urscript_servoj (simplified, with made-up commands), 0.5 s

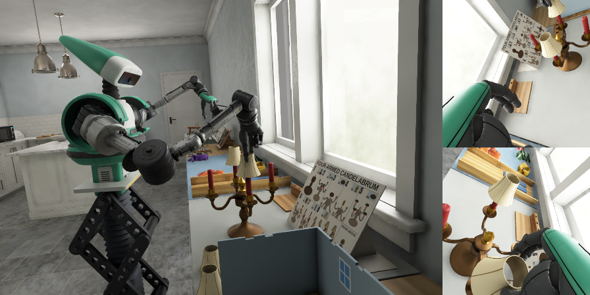R joints 59 39 -37 90 86 -90 -36, 508 -150 342, -2 0 -100, 26 96 -1, 44, tips 15 16 124, 24 76 126, 6 75 125, -10 41 59, -21 40 54. L joints 85 95 -57 101 117 -85 -34, 381 422 466, 0 0 -100, -71 71 0, 57, tips 15 -11 125, 24 -83 125, 6 -83 125, -10 -40 66, -21 -39 60. Torso joints 360. Base. Camera 396 -1133 538, 2 99 -16, 100 -3 -8
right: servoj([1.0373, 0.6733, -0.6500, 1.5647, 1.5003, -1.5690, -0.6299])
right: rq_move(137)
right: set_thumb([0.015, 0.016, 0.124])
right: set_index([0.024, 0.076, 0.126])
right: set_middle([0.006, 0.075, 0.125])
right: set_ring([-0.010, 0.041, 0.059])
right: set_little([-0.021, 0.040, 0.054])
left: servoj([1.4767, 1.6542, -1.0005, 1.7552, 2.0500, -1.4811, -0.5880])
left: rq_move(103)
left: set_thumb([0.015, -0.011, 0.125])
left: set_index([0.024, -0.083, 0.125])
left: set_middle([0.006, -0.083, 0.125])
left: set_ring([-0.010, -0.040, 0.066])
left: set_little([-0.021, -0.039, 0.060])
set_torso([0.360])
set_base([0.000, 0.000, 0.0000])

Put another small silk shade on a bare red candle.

right: servoj([1.0185, 0.6755, -0.6532, 1.5672, 1.4929, -1.5533, -0.6391])
right: rq_move(177)
right: set_thumb([0.015, 0.021, 0.124])
right: set_index([0.024, 0.073, 0.125])
right: set_middle([0.006, 0.073, 0.125])
right: set_little([-0.020, 0.040, 0.055])
set_base([0.000, 0.000, -0.0002])
